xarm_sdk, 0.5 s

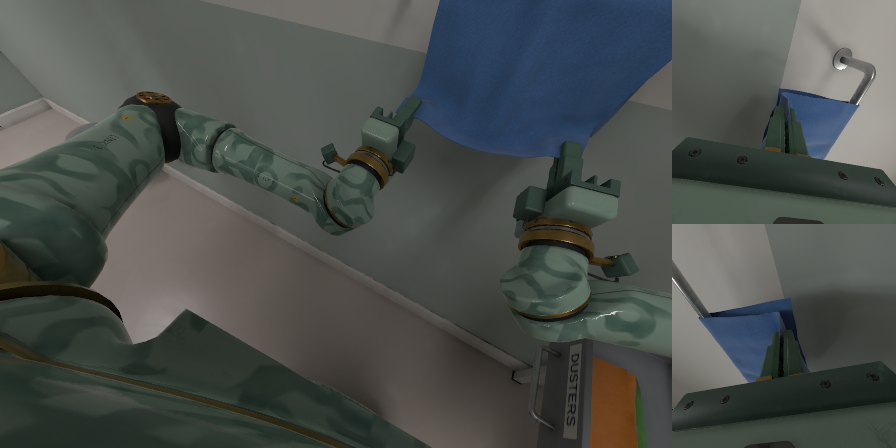R 552 -133 1071, 97 3 26, 26 1 -97, 2. L 573 93 1071, 95 -16 26, -25 4 97, 2. Base. Head 26 54. Camera 156 32 1302, 52 25 -81, 44 -90 0
right.set_servo_cartesian([552.1, -132.7, 1071.0, -75.0, 0.0, -88.0])
right.set_gripper_position(19)
left.set_servo_cartesian([573.2, 92.5, 1070.7, 75.2, -0.2, 80.5])
left.set_gripper_position(15)
base.move(0.0, 0.0, 0.0)
head.move(25.8, 54.4)

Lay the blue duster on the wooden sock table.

right.set_servo_cartesian([546.9, -133.4, 1092.9, -90.5, 0.4, -87.6])
right.set_gripper_position(28)
left.set_servo_cartesian([566.6, 94.1, 1093.0, 90.7, 0.2, 80.2])
left.set_gripper_position(27)
base.move(0.0, 0.1, 0.0)
